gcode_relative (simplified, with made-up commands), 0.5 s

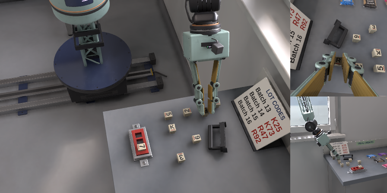R 814 358 46, 59 -4 -81, -6 -100 0, 19. Camera 1249 53 836, -54 13 -83, 21 98 1

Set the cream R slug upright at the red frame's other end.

G91 G1 X0.0 Y0.0 Z0.0 A0.0 B0.0 C0.0 S13.4
